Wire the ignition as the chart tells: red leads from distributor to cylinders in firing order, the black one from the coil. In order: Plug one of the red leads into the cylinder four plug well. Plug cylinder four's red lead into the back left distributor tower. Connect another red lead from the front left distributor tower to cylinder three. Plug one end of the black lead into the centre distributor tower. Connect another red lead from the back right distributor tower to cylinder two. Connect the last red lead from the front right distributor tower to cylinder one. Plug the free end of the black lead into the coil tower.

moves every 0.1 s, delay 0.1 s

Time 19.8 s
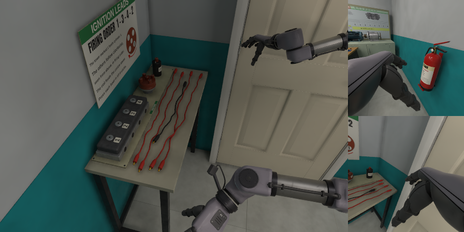C543 R589638509460590521482470594096t515488623i526605624m505606625r484606622l460602603e691583465 L504666317432573505532524592096t515512623i526395624m505394625r484394622l460398603e618609311

hold
R498499497500497498500
R494497491500492496500
R487493483500484493500
R482490475500478491500
R478489470502474491500
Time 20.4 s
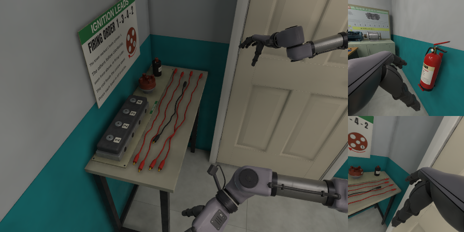C543 R584636502465593513460473588096t515488623i526605624m505606625r484606622l460602603e691583465 L504666317432573505532524592096t515512623i526395624m505394625r484394622l460398603e618609311

R477489467503472493500
R476488465503472496500
R477487466504473499500
R477488465505475501500
R478489465505477503500
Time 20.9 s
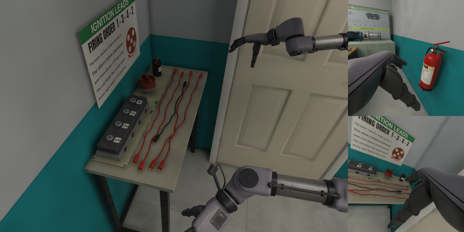C543 R573630485468594505423471557096t515488623i526605624m505606625r484606622l460602603e688590456 L504666317432573505532524592096t515512623i526395624m505394625r484394622l460398603e618609311

R478489465505480506500
R478489465505482509500
R479490465505486511500
R480490465505489512500
R482491469504494512500
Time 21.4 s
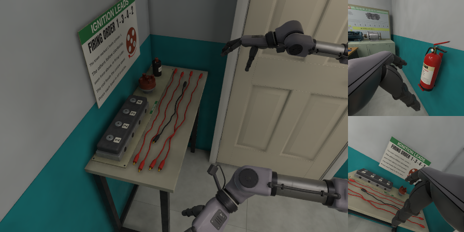C543 R562625468454589503416456531096t515488623i526605624m505606625r484606622l460602603e682597438 L504666317432573505532524592096t515512623i526395624m505394625r484394622l460398603e618609311

R485492474503497511500
R488494481502499508500
R492497487501500505500
R495498493500500503500
hold
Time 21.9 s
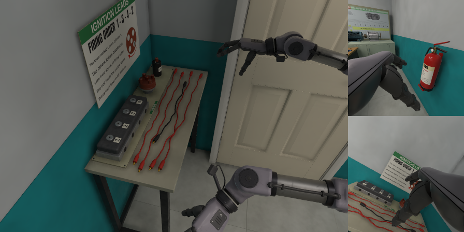C543 R555621457441581505422442525096t515488623i526605624m505606625r484606622l460602603e674599413 L504666317432573505532524592096t515512623i526395624m505394625r484394622l460398603e618609311

hold
R501501500500500500500
hold
R500500500
L500499500
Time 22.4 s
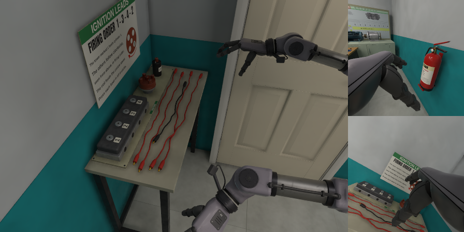C543 R555621457441581505423442525096t515488623i526605624m505606625r484606622l460602603e674599413 L504666317432573505532524592096t515512623i526395624m505394625r484394622l460398603e618609311

L498496500499501502500
L496491501498503505500
L494485502497505508500
L493479503495506510500
L491473506494509513500
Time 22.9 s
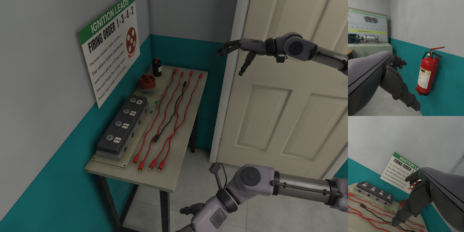C543 R555621457441581505423442525096t515488623i526605624m505606625r484606622l460602603e674599413 L502661317427568506535529589096t515512623i526395624m505394625r484394622l460398603e619609311

L491467509493511515500
L492462512492514517500
L495459516491516517500
L498458520490518516500
L502457524488520515500
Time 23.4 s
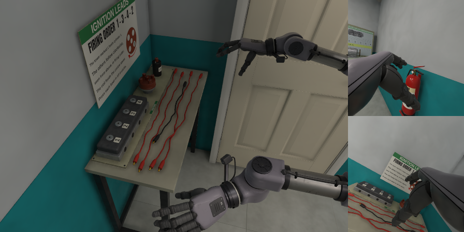C543 R555621457441581505423442525096t515488623i526605624m505606625r484606622l460602603e674599413 L498642324414548517543552574096t515512623i526395624m505394625r484394622l460398603e625608311

L507461526487521513500
L511464528486522510500
L514469527485522507500
L517474525483521504500e517495502
L519481522482519500500e517495502
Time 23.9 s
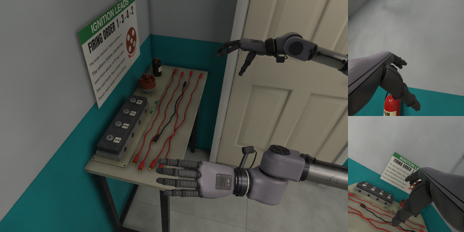C543 R555621457441581505423442525096t515488623i526605624m505606625r484606622l460602603e674599413 L504622340418541540555576534096t515512623i526395624m505394625r484394622l460398603e635606313

L520486517481516497500
L519490510481513494500
L519494503482510493500
L518497497482506492500
L517499493483503491500
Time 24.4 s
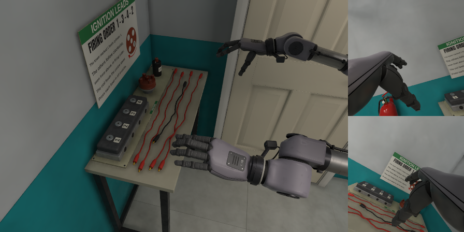C543 R555621457441581505423442525096t515488623i526605624m505606625r484606622l460602603e674599413 L515619344433563539567574495096t515512623i526395624m505394625r484394622l460398603e643603314

L515500490484500491500
L514500487486499492500
L512499485488497493500
L510498486490497494500
L508498489492497496500
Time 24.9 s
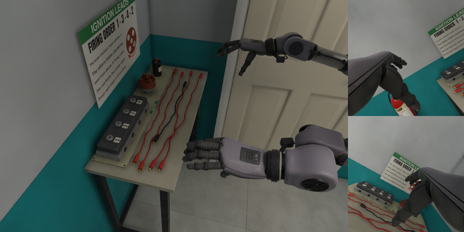C543 R555621457441581505423442525096t515488623i526605624m505606625r484606622l460602603e674599413 L522619338442578522576562482096t515512623i526395624m505394625r484394622l460398603e648600314

L505499492494497497500
L503500495
L501499498
hold
hold
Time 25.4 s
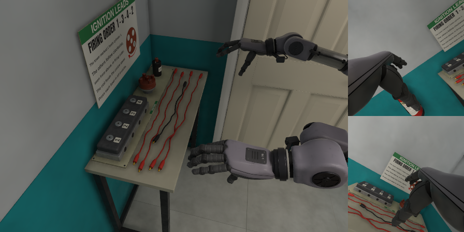C543 R555621457441581505423442525096t515488623i526605624m505606625r484606622l460602603e674599413 L524619334444582514579558480096t515512623i526395624m505394625r484394622l460398603e649599314

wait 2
Lr501508501l500501501
Lr503538496l504520506
Lr505562470l511551497
Lr504551450l512560470
Lr501524456l507538452
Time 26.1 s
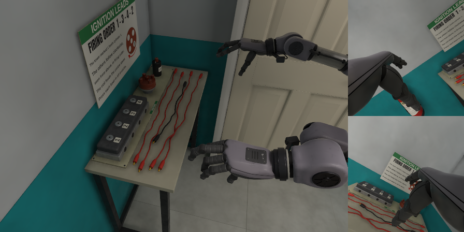C543 R555621457441581505423442525096t515488623i526605624m505606625r484606622l460602603e674599413 L524619334444582514579558480096t515512623i526395624m505394625r489457592l471452598e649599314

Lr500504476l502512465
Ll500500486
Lr500499496l500500496
Ll500499497
Rr501492501l500499501
Rr503462496l504480506
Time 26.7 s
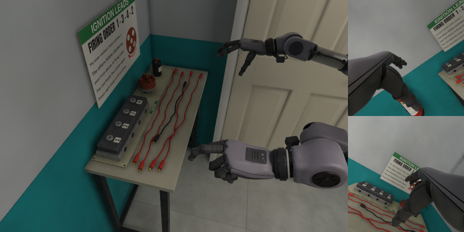C543 R555621457441581505423442525096t515488623i526605624m505606625r484606622l460602603e674599413 L524619334444582514579558480096t515512623i526395624m505394625r489460567l473463560e649599314

Rr505438470l511449497
Rr504449450l512440470
Rr501476456l507462452
Rl502488465
Rr500499493l500500486
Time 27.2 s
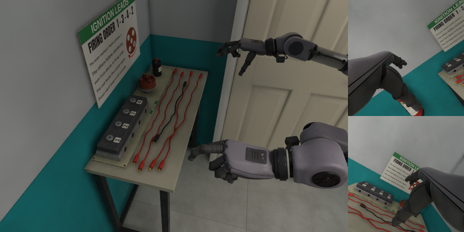C543 R555621457441581505423442525096t515488623i526605624m505606625r489540576l473537576e674599413 L524619334444582514579558480096t515512623i526395624m505394625r489460567l473462560e649599314

Rr500501495l500500496
Rl500501497 B502498499
B508493498
B516486496
B525479493
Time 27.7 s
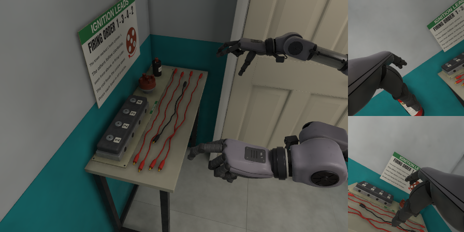C543 R555621458441581505423442525096t515488623i526605624m505606625r489540566l473537560e673599414 L523619336444582515579557479096t515512623i526395624m505394625r489460567l473462560e648599316

B533472490
B540465488
B545460487
B548457486
B551455485
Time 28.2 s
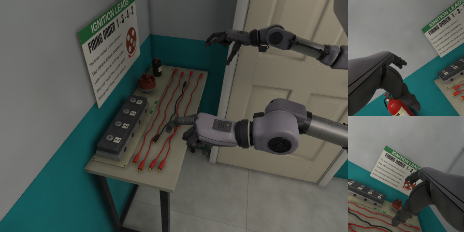C543 R545621481441581507424442528096t515488623i526605624m505606625r489540566l473538560e661599432 L508619359445582517578558477096t515512623i526395624m505394625r489460567l473462560e633599334

R500500500 B552454484
B551454485
B549456486
B545460487
B540465488
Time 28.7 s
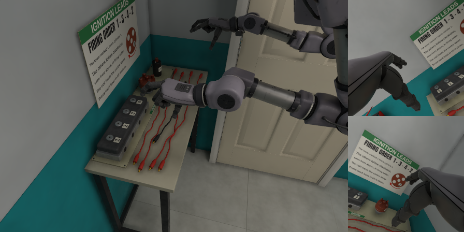C543 R531621515442581511425442532096t515488623i526605624m505606625r489540566l473538560e645599460 L488619396446582520577558473096t515512623i526395624m505394625r489460567l473462560e611600364

B534470489
B528476491
B519483494
B510491497
hold
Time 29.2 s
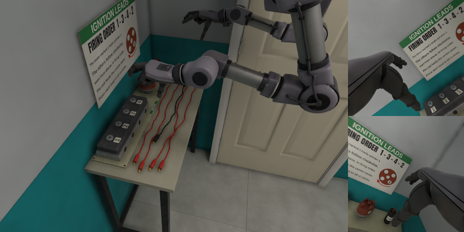C543 R523621537442581513426442535096t515488623i526605624m505606625r489540566l473538560e635599478 L476619420447582521576558470096t515512623i526395624m505394625r489460567l473462560e598600383

hold
hold
hold
hold
R500502500 L500501500
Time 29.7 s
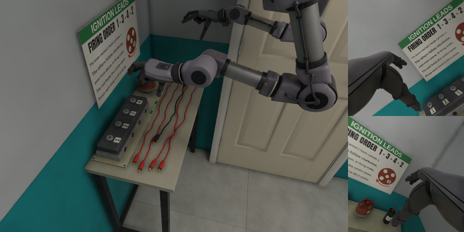C543 R523621538442581513426442535096t515488623i526605624m505606625r489540566l473538560e635599478 L476619420447582522576558470096t515512623i526395624m505394625r489460567l473462560e598599384

R500506500e500506500 L500506500e500506500
R500512500e500513500 L500512500e500513500
R500518500e500520500 L500519500e500520500
R500523500e500522500 L500523500e500521500
R500527500e501522501 L500528500e500522500
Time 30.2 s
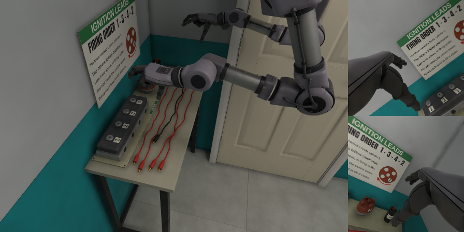C543 R523626538442581513426442535096t515488623i526605624m505606625r489540566l473538560e635604478 L476623420447582522576558470096t515512623i526395624m505394625r489460567l473462560e598604384

R500525500e501521501 L500525500e500521500
R500522500e500521500 L500522500e500521500
R500522500e500522500 L500521500e500522500
R500522500e500522500 L500522500e500522500
R500521500e500521500 L500521500e500521500
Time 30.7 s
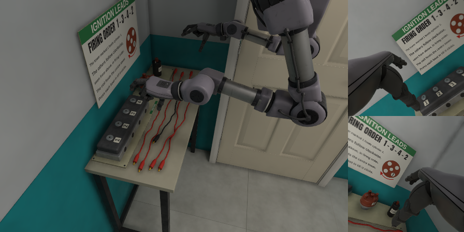C543 R523639538442581513427442535096t515488623i526605624m505606625r489540566l473538560e635615479 L476636420447582522576558470096t515512623i526395624m505394625r489460567l473462560e598615384

R500521500e500521500 L500522500e500521500
R500521500e500521500 L500521500e500521500
R500521500e500521500 L500521500e500521500
R500522500e500522500 L500521500e500522500
R500520500e500522500 L500520500e500522500
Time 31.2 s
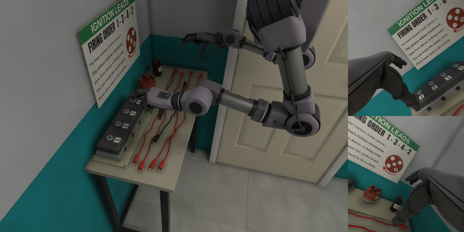C543 R523651538442581513426442535096t515488623i526605624m505606625r489540566l473538560e635628479 L476648420447582522576558470096t515512623i526395624m505394625r489460567l473462560e598629384

R500521500e500522500 L500521500e500522500
R500520500e500522500 L500520500e500522500
R500516500e499521499 L500516500e500521500
R500511500e499517499 L500511500e500517500
hold
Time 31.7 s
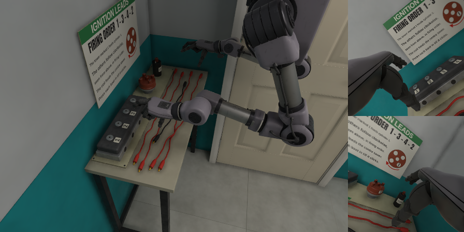C543 R523661538442581513426442535096t515488623i526605624m505606625r489540566l473538560e635639478 L476658420447582522576558470096t515512623i526395624m505394625r489460567l473462560e598639384

hold
hold
hold
hold
R496508509504500496500t500502501i500498501m500498500 L497509499498496498500t500498501i500502501m500502500
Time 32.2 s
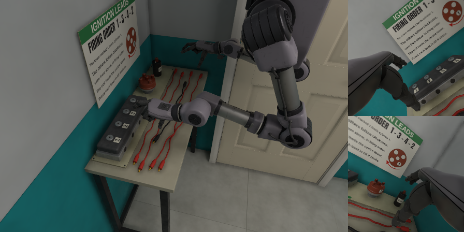C543 R523661538442581513426442535096t515488623i526605624m505606625r489540566l473538560e635639478 L476658420447582522576558470096t515512623i526395624m505394625r489460567l473462560e598640384

R490516520509499492500t500506501i499495501m500494500 L493519497495492495500t500494501i499505501m500506500
R483526534513500487500t500508501i499492501m500491500 L487531496489488492500t500492501i499508501m500509500
R479533542515502484500t500510501i499490500m500490500 L483539494484486491500t500490501i499510500m500510500
R476539547516504481500t500510500i499490500m500490500 L481544492481486490500t500490500i499510500m500510500
R475541550517506480500t500510500i499490500m500489500 L481546492478487490500t500490500i499510500m500511500
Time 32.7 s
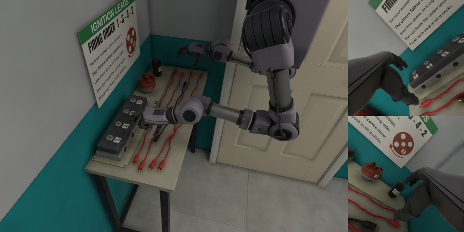C543 R515676556463587532415454525077t515500625i525592626m505594625r489540566l473538560e623647494 L470675416457590494588541476078t515500625i525408626m505406625r489460567l473462560e591644398

R474541549516507480500t500510500i499490500m500489500 L482544493476489491500t500490500i499510500m500511500
R476539547515507480500t500511500i499490500m500489500 L484541494476491492500t500489500i499510500m500511500
R480533540512506481500t500511500i499490500m500490500 L487534495479494493500t500489500i499510500m500510500
R483528533510504484500t500510500i499490500m500490500 L489528496482496495500t500490500i499510500m500510500
R488520522507503488500t500510500i499489500m500489500 L493518497487498497500t500490500i499511500m500511500
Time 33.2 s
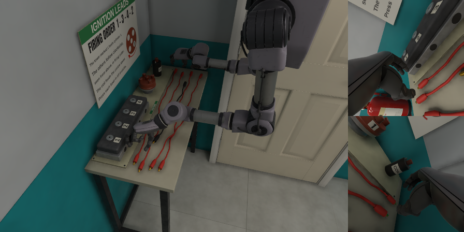C543 R505694580496584555406479526044t515517625i523576626m505576625r489540566l473538560e599650508 L462695412473585454596519478045t515483625i523424626m505424625r489460567l473462560e576649406

R493514514504502492500t500509500i499494500m500495500 L496512498491499498500t500491500i499506500m500505500
R496507507502501496500t500503500i500496500m500496500 L498506499t500497500i500504500m500504500
Rm500499500 L499503499m500501500
Rt500505499i500495499m500495499r500500499l500500499 Lt500495499i500505499m500505499r500500499l500500499
Rt500501500i500499500m500499500 Lt500499500i500501500m500501500
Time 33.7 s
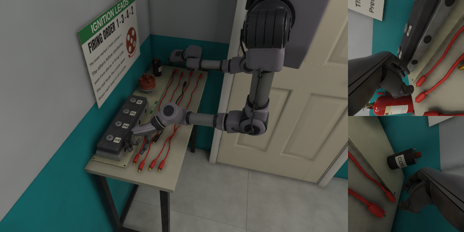C543 R503698584503581558405485527029t515524624i522568625m505568625r489540566l473538560e594650511 L461698411475581448596516478029t515476624i522432625m505432625r489460566l473462560e573649407

Rt500501500i500501500 Lt500499500i500499500
R500500500
R501503500500500497500r500500501l500500501 Ll500500501
R501508501499500493500
R501511502498500490500
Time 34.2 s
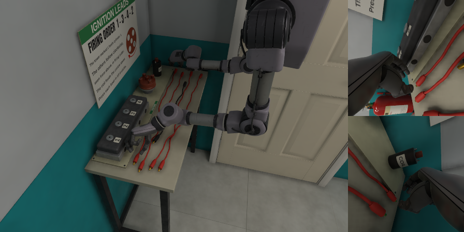C543 R504699584507581558404489527028t515525624i522569625m505568625r489540566l473538560e593650511 L461698411475581448596516477028t515475624i522431625m505432625r489460566l473462560e573649407

R501514503498500489500
R502514502499499492500
R501512501
R503509500500500499500
R505505499
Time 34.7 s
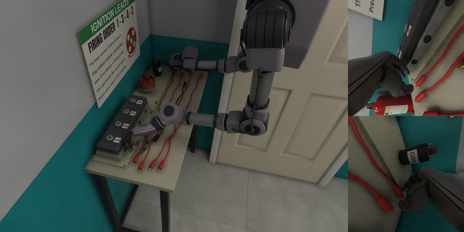C543 R505705585515581557403500526028t515525624i522569625m505568625r489540566l473538560e589649512 L461698411475581448596516477028t515475624i522431625m505432625r489460566l473462560e573649407

R508502498
R511501497
R513501496
R514502496
R514503496i500497499
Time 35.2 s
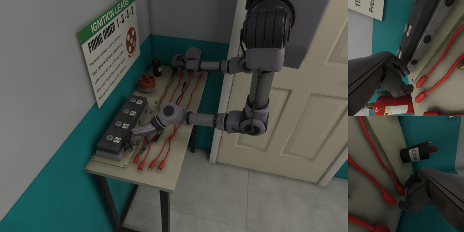C543 R510706583515581557404500526029t515525624i523570626m505568625r489540566l473538560e594650511 L461698411475581448596516478028t515475624i522431625m505432625r489460566l473462560e573649407

R512501497i500497499
R510500497500500500500
R507498498500500501500i500495500
R497495500501500504500i500495500
R481491503502500509500
